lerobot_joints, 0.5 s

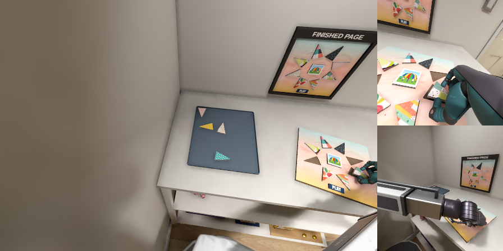R joints 36 81 116 40 -58 -33, 654 -275 22, 8 37 -92, 98 -17 1, 11, tips 17 25 104, 17 70 105, 7 32 71, -8 29 64, -17 31 57. Torso joints 657. Base. Camera 20 206 770, 55 29 -78, 48 -88 0
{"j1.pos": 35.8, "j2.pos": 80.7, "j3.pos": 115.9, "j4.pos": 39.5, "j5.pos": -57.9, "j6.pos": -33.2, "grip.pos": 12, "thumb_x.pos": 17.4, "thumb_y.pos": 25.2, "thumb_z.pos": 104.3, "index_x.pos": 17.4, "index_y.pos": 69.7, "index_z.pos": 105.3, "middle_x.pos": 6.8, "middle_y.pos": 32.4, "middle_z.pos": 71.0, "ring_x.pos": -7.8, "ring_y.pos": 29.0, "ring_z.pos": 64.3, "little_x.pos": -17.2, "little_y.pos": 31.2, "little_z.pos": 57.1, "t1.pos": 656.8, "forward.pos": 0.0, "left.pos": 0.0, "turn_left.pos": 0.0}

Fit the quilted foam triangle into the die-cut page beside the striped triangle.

{"j1.pos": 34.7, "j2.pos": 80.2, "j3.pos": 117.5, "j4.pos": 38.2, "j5.pos": -57.2, "j6.pos": -31.4, "grip.pos": 9, "thumb_x.pos": 17.3, "thumb_y.pos": 26.9, "thumb_z.pos": 102.5, "index_x.pos": 17.3, "index_y.pos": 67.0, "index_z.pos": 104.2, "middle_x.pos": 6.8, "middle_y.pos": 33.5, "middle_z.pos": 77.7, "ring_x.pos": -8.8, "ring_y.pos": 30.0, "ring_z.pos": 68.3, "little_x.pos": -16.3, "little_y.pos": 31.2, "little_z.pos": 61.8, "t1.pos": 656.8, "forward.pos": 0.1, "left.pos": 0.0, "turn_left.pos": 0.0}
